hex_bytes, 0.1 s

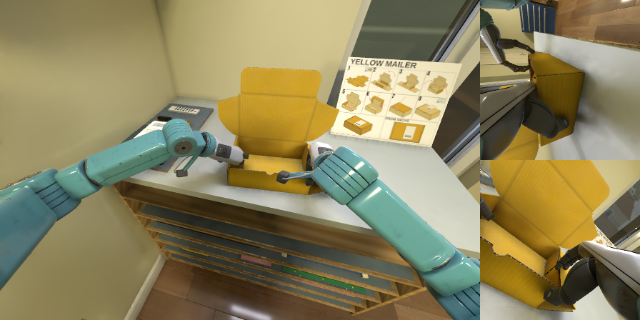R 192 359 343, 10 95 29, 30 -30 91, 51, tips 16 15 125, 21 73 125, 3 88 125. L -19 403 445, 10 71 69, -98 -6 21, 4, tips 15 -38 122, 20 -57 123, 4 -57 123. Base. Head 14 43. Camera 1315, 0 68 73, 100 0 0

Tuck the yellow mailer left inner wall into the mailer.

800800800800800800A128008008008008008008008008008107FB80D7F78017FCFFF80782A80D8007EA80C800800800800800800800800
